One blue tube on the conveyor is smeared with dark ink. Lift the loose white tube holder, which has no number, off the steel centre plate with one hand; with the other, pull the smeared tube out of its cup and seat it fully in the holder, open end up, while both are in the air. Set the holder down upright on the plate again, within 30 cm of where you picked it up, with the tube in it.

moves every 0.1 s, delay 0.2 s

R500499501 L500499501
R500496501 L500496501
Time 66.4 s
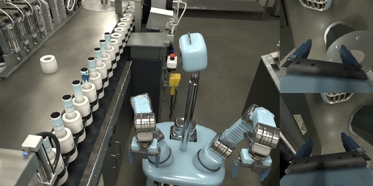C536 R504701400500600500599500485094e501679471 L604701386500600500599500485094e632681450

R500490501e500492499 L500490501e500492499
R500482501e500483500 L500482501e500483500
R500475501e501477499 L500475500e499477499
R500471501e502477496 L500471501e497477497
R501472500e502478496 L500472500e498478497
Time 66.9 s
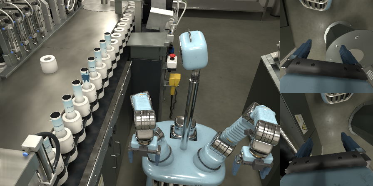C536 R504695400500600500599500485094e501674471 L604695386500600500599500485094e632676449

R501474501e501478498 L500474501e499478498
R500477501e500478500 L501477501e500478500
R500477501e500478500 L501477501e500478500
R500477501e500477500 L500477501e500477500
R500479501e500477501 L500478501e501477501
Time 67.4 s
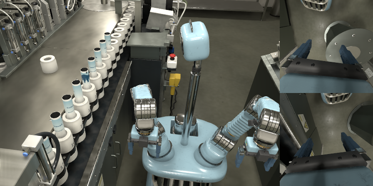C536 R504682400500600500599500485094e502663470 L604683386500600500599500485094e632665449

R500484501e498478503 L500483501e503478503
R500491501e498487502 Le502487502
hold
hold
hold
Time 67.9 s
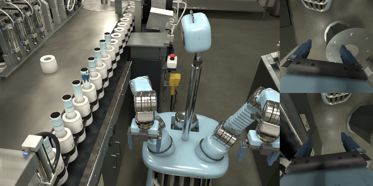C536 R504677400500600500599500485094e501655471 L604677386500600500599500486094e632657450

hold
hold
R494494501497497498500 L492497505499502502470
R487488502493493497500 L482496509499504505500
R478482503489489496500 L470494515498507508500
R473479504487486496500 L462494518497509510500
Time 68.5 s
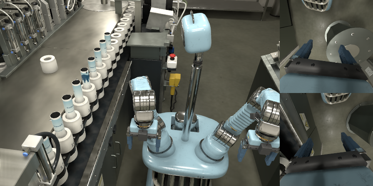C536 R502675400502600496599497490094e499655473 L601676387497600499599503483073e632657451

R468474506484483496500 L453493523496511512500
R465470509481482498500 L448492526495512514500
R465467512479483501500 L445490529494513516500
R466467514479484504500 L446490529494513516500
R468467516480485507500 L446490530493513516500
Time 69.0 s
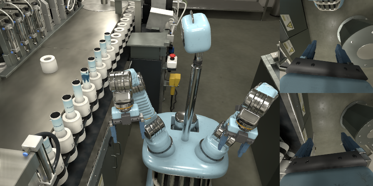C536 R486662403511595470598494519094e491656483 L578673398477597494591520464064e634655457

R469468517481487509500 L446490530492514516500
R471467519482489511500 L447489530491514516500
R471467521483490513500 L447489530491513516500
R471466524484492516500 L446489532490513517500
R472467526485493518500 L447489533489513517500
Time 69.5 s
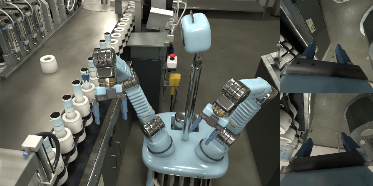C536 R470646412507582444590518539094e484658494 L551669412451587490573535442064e635654462

R473467528486495520500 L448488533489513517500
R474467529488496522500 L448488532489513517500
R475467531490498524500 L448488533489513518500
R475468533493500525500 L449487533488512519500
R476468536495502526500 L449487534488511519500
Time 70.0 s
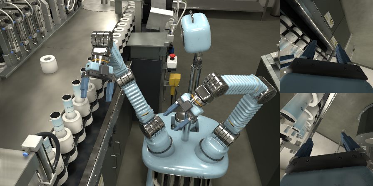C536 R456631426487567426573556538094e479661504 L525664427427568489548539421064e635654465

R476469538498503527500 L449487534488511519500
R477469540501505529500 L450487534488511519500
R477470541504506529500 L451487534488510520500
R479472542507508528500 L454487533488509520500
R480474543510510528500 L455488532488508520500
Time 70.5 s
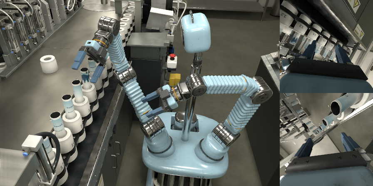C536 R444616444456551426541584534094e481662510 L500659443409541493521532408064e629653463

R482477542513512526500 L458488530489508519500
R483478542515512524500e508497503 L461489528490507518500
R484481541517513522500e508497501 L465490525491505517500
R485483540519514520500e509497501 L466491525492505517500
R487485540521516517500e510496500 L469492523492504517500
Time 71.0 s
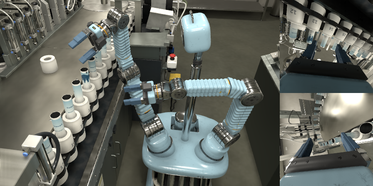C536 R434605466425539447511587548094e486660512 L479654457401511500502518402064e617653459

R488486538523516515500 L471492520493503516500
R489488538524516512500 L473493519493502515500
R489491537524516510500 L476494517494502514500
R492493532522515507500 L480495514495502512500
R494495525518513505500 L485496510497501510500
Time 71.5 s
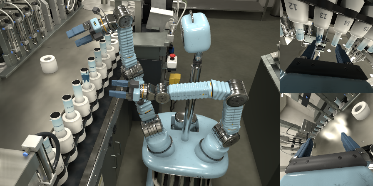C536 R427600485407532483508564576094e490658512 L464651468401486506493505400064e602654459

R497496518513510502500 L490497507498500507500
R498497513509507501500 L494497504498500505500
R500497507505504501500 L498497503
hold
hold
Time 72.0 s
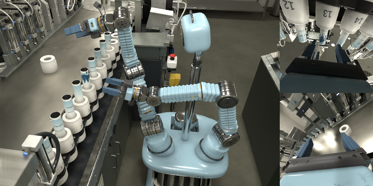C536 R425599494404529504518547586094e492658512 L458650471403476508492500400064e595656459

L501499500
hold
hold
hold
R502497501 L502497500
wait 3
L490497505
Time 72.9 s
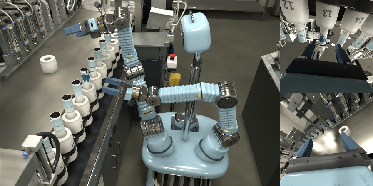C536 R425598494404528504518547586094e492658512 L459650471403476508492500400064e595656459

L478495508500501500500
L461492513
L453489514500501500500
L455489513500501500500
L465490507
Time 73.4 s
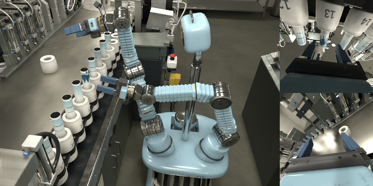C536 R425598494404528504518547586094e492658512 L448648474403476509491500400064e581661461

L477492504
L484494503
hold
L498498501
hold
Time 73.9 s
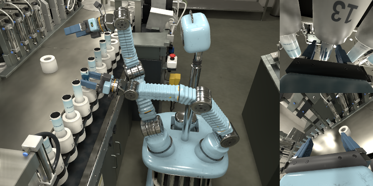C536 R425598494404528504518547586094e492658512 L433644477403476509490500400064e569667463

L501498501500500500460
L501498500500500500460
L501498500500500500460
L501498500500500500460
L501498501500500500490
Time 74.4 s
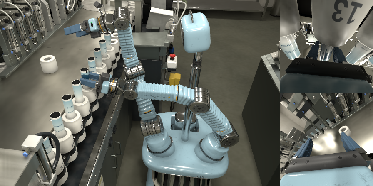C536 R425598494404528504518547586094e492658512 L432644477403476509490500400037e568668463

L501499501500500501490
L502495500500500501490
L501490500
L501480500500500500500
L501472501
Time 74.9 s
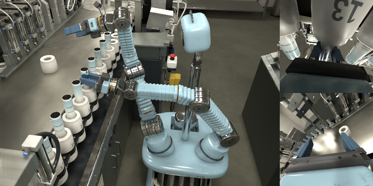C536 R425598494404528504518547586094e492658512 L432643477403476509490500400036e568668463

L502462501
L501453500
L502454500
L502466500
L506480500
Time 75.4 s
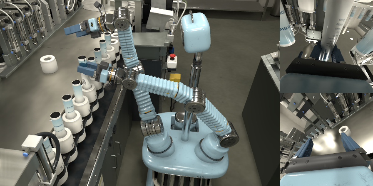C536 R425598494404528504518547586094e492658512 L432625477403476510490500400036e562672468

L512490498
L521492495500501501500
R502498500 L528492491500503500500
L533489487500505499500
L538483483500508499500
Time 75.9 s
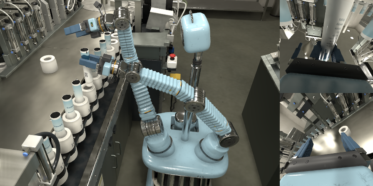C536 R425598494404528504518547586094e492658512 L439619475404475511489500401036e568668465

L540478479499512500500
L541475476499514500500
L541475475500516500500
L542476475500517500500
R500499499501502499500 L542479475500518501500
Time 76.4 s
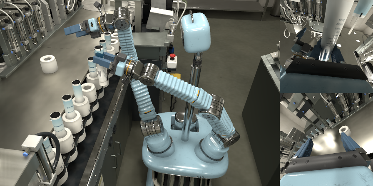C536 R425598494404528504518547586094e492658512 L458610465407477528471500404036e580666445

R496501495502505499500 L543482476500519501500
R491504491504509498500 L545486478500519501500
R486508489506512496500 L547491480500519500500
R483513488508514495500 L546494484500518500500
R481517490508515494500 L542498487500516500500
